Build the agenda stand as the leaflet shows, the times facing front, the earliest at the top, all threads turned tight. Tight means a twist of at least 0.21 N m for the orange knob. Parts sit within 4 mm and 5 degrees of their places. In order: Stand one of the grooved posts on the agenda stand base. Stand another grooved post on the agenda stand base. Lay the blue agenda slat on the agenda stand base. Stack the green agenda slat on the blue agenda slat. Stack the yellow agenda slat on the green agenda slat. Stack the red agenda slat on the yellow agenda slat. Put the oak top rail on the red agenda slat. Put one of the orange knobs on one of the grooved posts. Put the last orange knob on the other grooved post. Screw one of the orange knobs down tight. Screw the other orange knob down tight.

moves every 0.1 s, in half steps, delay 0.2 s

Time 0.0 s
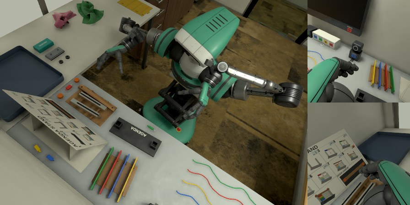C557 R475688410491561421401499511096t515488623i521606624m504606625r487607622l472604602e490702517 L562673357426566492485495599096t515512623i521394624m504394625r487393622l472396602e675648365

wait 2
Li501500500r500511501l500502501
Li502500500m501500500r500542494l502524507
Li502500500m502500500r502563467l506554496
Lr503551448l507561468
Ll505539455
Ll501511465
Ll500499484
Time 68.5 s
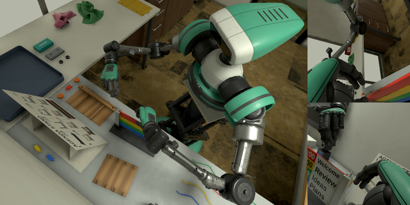C557 R486696381521585451487453413036t515522625i523572626m506572625r490540566l479539559e538702468 L515683342454583530481524405026t515475624i524433625m507433625r490458559l478460553e601668271

L490424477532444485500r500500502l500500502
L490422477532444485500r500500502
L492426477529448486500
L495452485518468492500r500500502l501500501
L498480495508488497500
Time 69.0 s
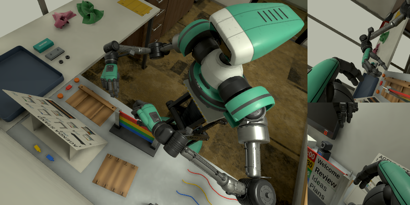C557 R486696381521585451486453413036t515522625i523572626m506572625r490540566l479539559e538702468 L512664336450582529531548418038t515480624i524427626m507427625r490459565l478460558e613660267

hold
Ll500501501
hold
B500498500
B500494500
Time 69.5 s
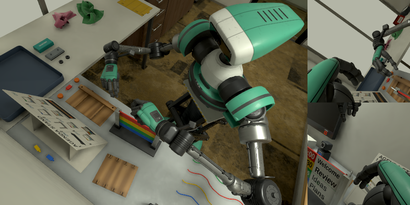C557 R486696381521585451486453413036t515522625i523572626m506572625r490540566l479539559e538702468 L512659335450581529540552424038t515480624i524427626m507427625r490459566l478461559e615657266

B500486500
B500478500
B499470500
B499464500
B499458500
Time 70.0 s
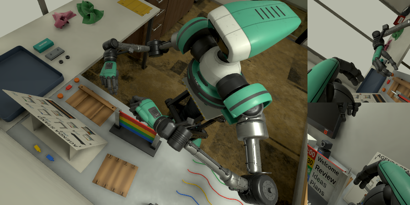C557 R484696386521585451487453413036t515522625i523572626m506572625r490540566l479539559e536702473 L510660340449581529540552424038t515480624i524427626m507427625r490459566l478461560e613657271

B499452500
L499500502 B499447500
B499443500
B499440500
B498437500
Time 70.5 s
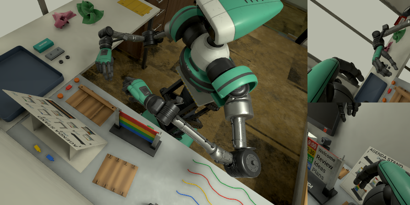C557 R475696408521585451487453413036t515522625i523572626m506572625r490540566l479539559e528702493 L501660362450581529540552424038t515480624i524427626m507427625r490459566l478461560e605657291

B498436500
B499436500
B499436500
B499437500
B498440499
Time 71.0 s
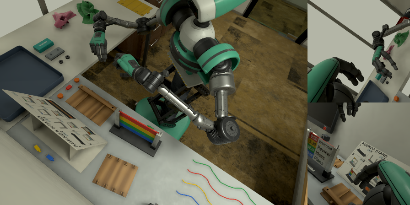C557 R464696438521585451487453413036t515522625i523572626m506572625r490540566l479539559e516702523 L489659392450581529540552424038t515480624i524427626m507427625r490459566l478461560e594657321

B499443499
B499447500
B499452501
B499458500
B499464500
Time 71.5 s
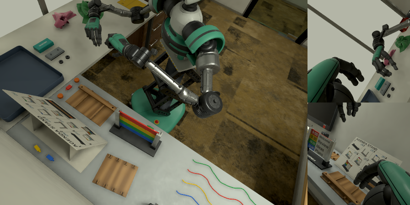C557 R452696466521584451486453413036t515522625i523572626m506572625r490540566l479539559e505702551 L478659420450581529540552424038t515480624i524427626m507427625r490459566l478461560e582657349

B500471500
B499479500
B500486499
hold
hold
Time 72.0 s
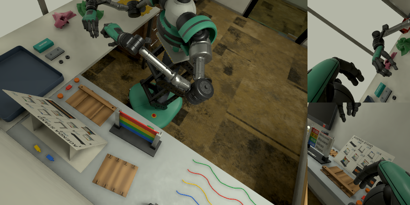C557 R447696480521584451486453413036t515522625i523572626m506572625r490540566l479539559e499702567 L472660434450581529540551424038t515480624i524427626m507427625r490459566l478461560e576657365

hold
hold
hold
hold
hold
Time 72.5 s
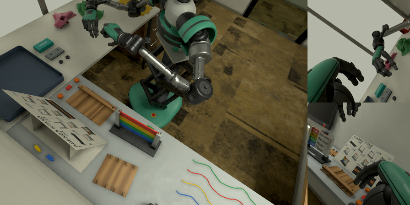C557 R447696480521585451486453413036t515522625i523572626m506572625r490540566l479539559e498702568 L472660434450581529539552424038t515480624i524427626m507427625r490459566l478461560e575657366

hold
hold
L493530484510478491500
L484562472522454483500
L480582464528442479500
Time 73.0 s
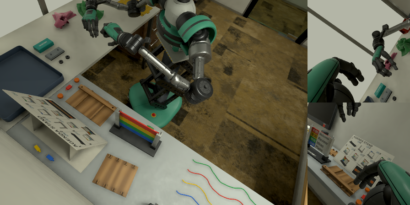C557 R446696480521585451486453413036t515522625i523572626m506572625r490540566l479539559e498702568 L472660434450581529540552425038t515480624i524427626m507427625r490459566l478461560e575657366

L483580463528442479500
L483580463526442478500
L482578465526442478500
L480578464528440479500
L480578464528440479500
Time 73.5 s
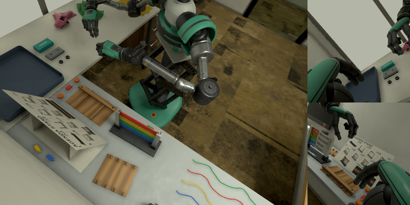C557 R447696480521585451486453413036t515522625i523572626m506572625r490540566l479539559e498702568 L467680425452584524578553467038t515480624i524427626m507427625r490459566l478461560e583658366

L479578461527440481500
L479578461526440478500
L479580461526440478500
L479580461526440478500
L479580461526440478500
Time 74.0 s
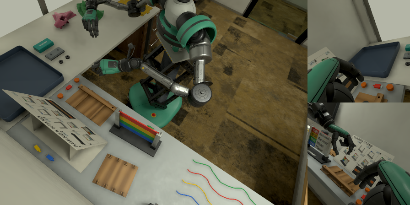C557 R447696480521585451486453413036t515522625i523572626m506572625r490540566l479539559e498702568 L463700416457587523589539522038t515480624i524427626m507427625r490459566l478461560e581668368

L480580459527440476500
L479584461527440476500e456546527
L480586464526442478500
L486584471519454484500
L491578479513468488500
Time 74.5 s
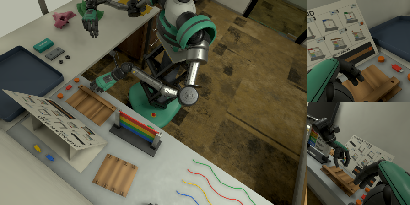C557 R447696480521585451486453413036t515522625i523572626m506572625r490540566l479539559e498702568 L458721406462590523570511571038t515480624i524427626m507427625r490459566l478461560e572682374

L497550490507484494500
L499518497
hold
hold
hold
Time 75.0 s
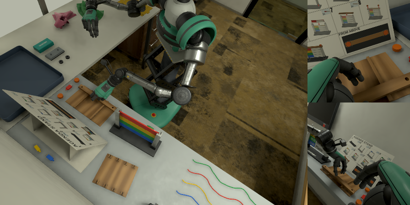C557 R446696480521585451486453413036t515522625i523572626m506572625r490540566l479539559e498702568 L456734402464590524555500584038t515480624i524427626m507427625r490459566l478461560e567689379

L500518500
L499536502499500497500
L502546501
L500536500
L500524500
hold
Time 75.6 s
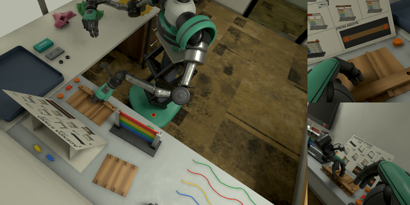C557 R446696480521585451486453413036t515522625i523572626m506572625r490540566l479539559e498702568 L456741402465591524555499584038t515480624i524427626m507427625r490459566l478461560e566691381

hold
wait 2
Lt500498501i500504500m500503500
Lt500496501i500507500m500505500
Lt500495500m500505500
Lt500494500i500507500m500505500
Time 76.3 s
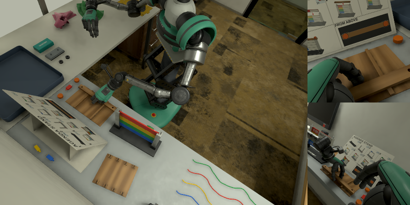C557 R446696480521585451486453413036t515522625i523572626m506572625r490540566l479539559e498702568 L456743403465590524555499584036t515479625i524429626m507429625r490459566l478461560e567692382

Lt500494500i500507500m500505500
Lt500495500i500507500m500505500
Lt500500499i499502499m500505500
Lt500494498i499505498m499502499
Lt501487497i499507498m499503498r500500498l501499498
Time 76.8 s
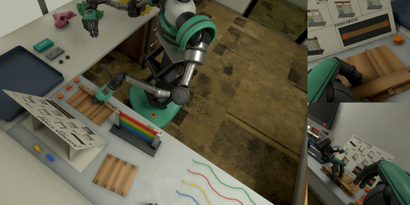C557 R446696480521585451486453413036t515522625i523572626m506572625r490540566l479539559e498702568 L456742402465590524555499584023t515474625i525437627m507436626r490459566l478461560e567692382

Lt502480495i499509498m499505497r500500497
R502500494 L503490499t502479494i498510497m500507497l501499497e500492494
R510500461496498498500 L514452497i498511497m500508497r500500497e510476480
R519500421493494495500 L530410491500498500500t503481495r500500497l501500498e524462469
R527500398493492495500 L559398483l500500498e549450460
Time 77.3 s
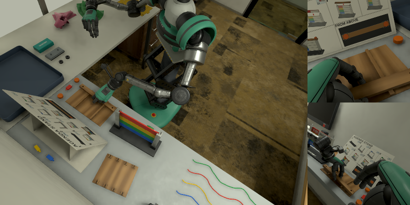C557 R447696480521584451486453413036t515522625i523572626m506572625r490540566l479539559e498702568 L456741402465591524555499584021t514472624i524437626m506436625r490459564l479460557e567691381

R527500397493492495500 L586410475500498500500i498511496r500500497l500500498e573438454
R527500397492494494500 L601424466500498500500e593424454
R527500398492494494500 L604430458500496500500r500499497l500499498e601406459
R527500398492494494500 L599432448
R525500398491494496500 L594432439501498498500
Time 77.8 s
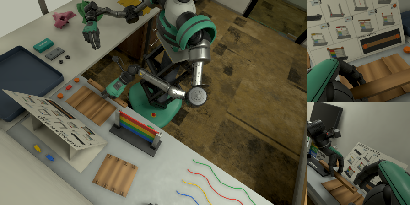C557 R454696454529580447489448415036t515522625i523572626m506572625r490540566l479539559e495705554 L474719397464590523553500585021t514473625i524437626m507436625r490460560l479460554e580678372

R525502398491494496500 L587434430501498498500r500499498l500499498
R525500398492494494500e488492435 L583434424
R527500398492494494500e475478451 L577434417500498500500
R527502398492494494500e465466460 L571432412500496500500r500499499
R524502400492494494500e473466450 L562434407e561396562
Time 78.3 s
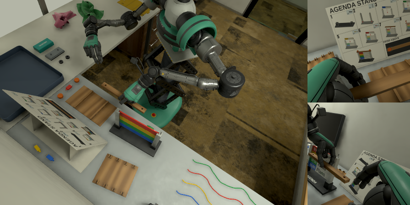C557 R461697428536575444492443418036t515522625i523572626m506572625r490540566l479539559e492704536 L497703380464591522551500586021t514473625i524437626m507436625r490458557l478458551e606644369

R524502400492494494500e490474429 L556438400503498499500e547422558
R525502398493494497500 L550444395502498501500
R525502398493494497500 L544454397500496500500
R524502404493494495500e505464420 L533486420
R520500415493496495500e499458435 L520514450
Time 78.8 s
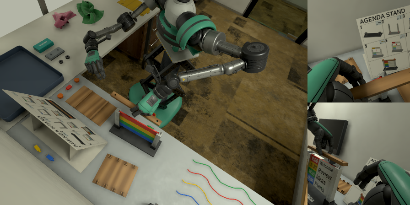C557 R468697402543569442495438422036t515522625i523572626m506572625r490540566l479539559e488697520 L511688356463590521549499587021t514473625i524437626m507436625r490457556l478458551e620618384

R510500448e496470462 L509522478
R501500481e500488485
R497500501498502499500e502498501
R498498504e501500503
hold
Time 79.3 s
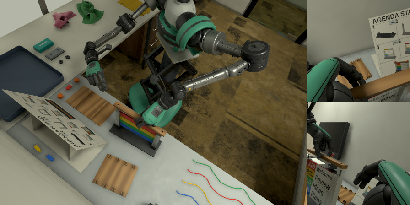C557 R471697388546566441495436424036t515522625i523572626m506572625r490540566l479539559e488689506 L515690346463590521548499588021t514473625i524437626m507436625r490457556l478458551e621617385

hold
L499508497503496499500
L497516497504492500500
L498522499504492500500
L499522502
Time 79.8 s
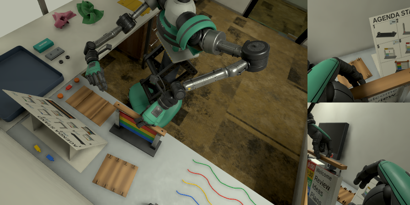C557 R471697388546566440494435424036t515522625i523572626m506572625r490540566l479539559e489689506 L515691346463590521546498589021t514473625i524437626m507436625r490457556l478458551e620617384

L501524503
L502526501
L500522500
L500514500
hold
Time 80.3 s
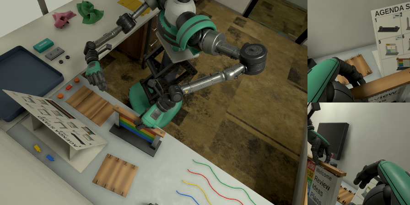C557 R471697388546566440494435424036t515522625i523572626m506572625r490540566l479539559e489689507 L515697346462590522544497590021t514473625i524437626m507436625r490457556l478458551e619619382

hold
L500502500
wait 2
R497506523501502503500e490514530 Lt502490498i499505499m500504499
R496514546503506503500e483524562 L500500500t499500500i500501500m500501500
R495522560505508504500e483528577 L499498502t500501500i500499500m500499500
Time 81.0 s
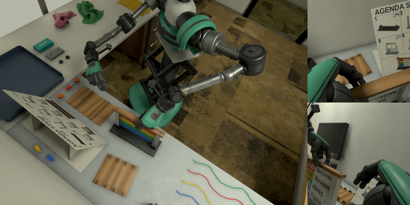C557 R471697388546566440494435424036t515522625i523572626m506572625r490540566l479539559e489689507 L515698346462590521544497590021t514473625i524437626m507436625r490457556l478458551e619620382

R497520559503508503500e492524572 L496490505t500501500i500498500m500498500
R498522558504508506500 L479464519499502497500t500501500i500498500m500497500
R496520557504508506500 L458440539495504496500t500502500i500497500m500497500
R496520557505508504500e510526560 L433440563494506493500t500507500i500491500m500492500r500501502l501502502
R496520557503508503500 L419456577493508491500t501508500i500489500m500491500r500502506l501502503
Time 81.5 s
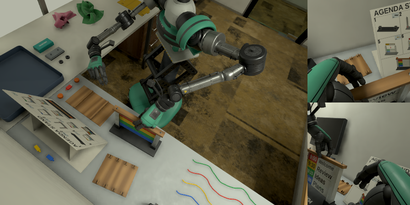C557 R470702401539569440492437423036t515522625i523572626m506572625r490540566l479539559e485695523 L513695347463590521544497590026t514475625i524435626m507434625r490457556l478458551e618620382

R497518549503508503500 L423476572493508491500l501502506
R497514538503506503500 L435488558494506493500i500496499
R498512532503504503500 L443496550495506496500t500500499r500500502
R499512534502504501500 L445502549495506496500r500500502l500500502
R497512538501506503500 L444510553496504494500r500500502l500500502e405666483
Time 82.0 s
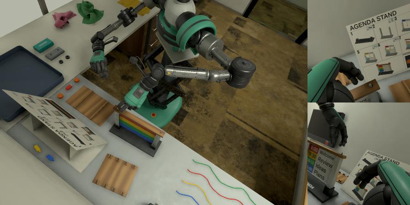C557 R469707414532572439489439422036t515522625i523572626m506572625r490540566l479539559e487700537 L496685363471594518549499587044t515483625i524424626m507424625r490459562l479461557e609634372

R497514538503506503500 L438514557496504494500r500500502e392634499
R495514543503506503500 L427520567494508493500r500500502l500500501
R497518550503506503500 L419532577493508491500
R496520557505508504500 L415542582493508491500
R496520557505508504500 L414550584493508491500
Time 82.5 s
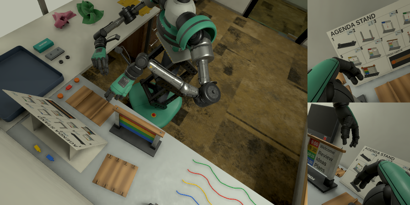C557 R468710424527575439486440421036t515522625i523572626m506572625r490540566l479539559e489702547 L481688376476596515553500584044t515482624i524424625m507424625r490459565l479461559e585668368

R496520557505508504500 L415556580492508493500
R498520558504508506500 L415558580492508493500
R498520558504510506500 L418558579492508493500
R498520558503510503500 L418558579492508493500e414514558
R496520557503508503500 L419560577494508493500e418508562
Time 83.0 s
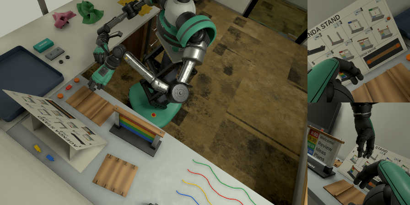C557 R466715438520578440483443420036t515522625i523572626m506572625r490540566l479539559e493701562 L460700396485598511559500581044t515482624i524424625m507424625r490459566l478461559e556682378

R496520557505508504500 L417560576494508493500e423506568
R496520557505508504500 L417564576494508493500e424504575
R496522557505508504500 L417564576494508493500
R497520555502508505500e519476549 L420566573494508493500
R497518550502508505500 L424566570494508493500
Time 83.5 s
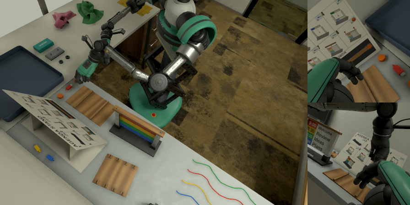C557 R465721453512580442479445420036t515522625i523572626m506572625r490540566l479539559e499698576 L439715415493600506565500576044t515482624i524424625m507424625r490459566l478461559e534684395

R497518549503508503500 L437568558495506496500
R498518547505506504500 L457570543497504497500
R498512536503506503500 L476552521
R500506515502502501500 L491528507
hold
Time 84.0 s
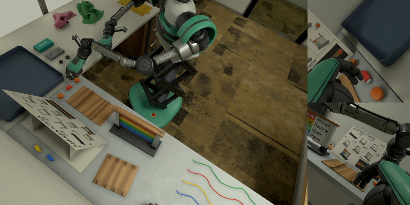C557 R464726466504582443475446420036t515522625i523572626m506572625r490540566l479539559e503692587 L421732431500600501569500572044t515482624i524424625m507424625r490459566l478461559e519681418

R501500498
hold
L501504498
L498520499
R500500500 L499536497
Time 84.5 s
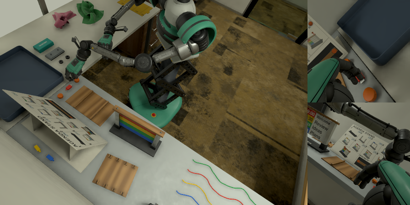C557 R464726468503583444475446419036t515522625i523572626m506572625r490540566l479539559e504691589 L420735432500600501569500572044t515482624i524424625m507424625r490459566l478461559e519682420

L500544500e499500508
L500538500e498494504
L500520500
L500506500
hold
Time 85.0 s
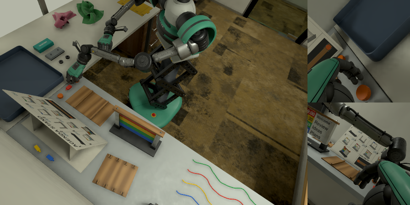C557 R463726468503583444475446419036t515522625i523572626m506572625r490540566l479539559e504691588 L420743432500600501569500572044t515482624i524424625m507424625r490459566l478461559e518682422

hold
Lm500501500
Rt500496500i501504500m500504500 Lt500496500i499505500m500505500
hold
Lt500496500m500505500
Lt500497500i500504500m500505500
Lt500497500i500504500m500505500
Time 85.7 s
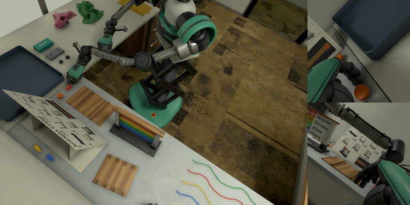C557 R464726468504583444475446419041t515519625i524575626m506575625r490540566l479539559e504691588 L420744432499600501569500572037t515480624i523427625m507428625r490459566l478461559e518682422

Lt500497500i500504500m500505500
Lt500497500i500504500m500505500
Lt500497500i500504500m500505500
Lt500501500i500504500m500501500
Li500504500
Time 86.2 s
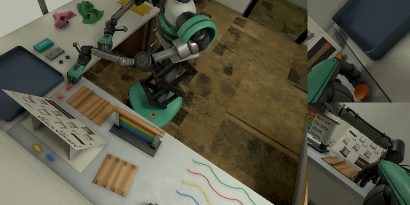C557 R464726468504583444475446419043t515518625i524576626m506576625r490540566l479539559e504691588 L420744432499600501569500572027t515476624i523433625m507435626r490459566l478461559e518682422

Li500504500
Lt500494500i500501500m499503499
Lt501487498i500503499m499506498r500500498l501500498
Lt501485497m499507497r500500497
R495486524496502505500 L500476500t501488497i499505498l501500497
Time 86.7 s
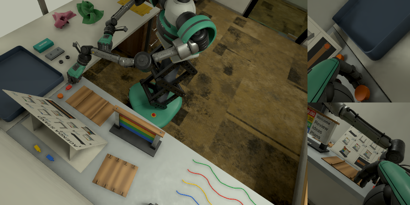C557 R464726468504583444475446419043t515518625i524576626m506576625r490540566l479539559e504691588 L420744432499600501569500572026t515477624i524437626m507436625r490459566l478461559e518682422

R486464561486504514500 L503442499t501488497i499507498m500508497r500500497
R479448589481504520500 L517422501497498501500t500488497m500508498r500500497l501500497
R478444595478504521500 L542428502495494502500
R479446593481504520500 L559444503492492503500t500486496i499507498m500508497r500500497l500500498
R480450587482504518500 L567458499490490503500t500484496i498508498m500509497l500500498e525508450
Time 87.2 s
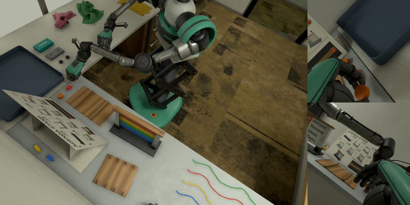C557 R461720478496578438478439424043t515518625i524576626m506576625r490540566l479539559e512688595 L421735432499600500569500572023t516475624i524437625m506437625r490460561l479461556e519680418

R484464565488504514500 L552474500t501482495m500509496r500499497
R491482533493502508500 L526488500496496498500l500499498
hold
Lr499499499
hold
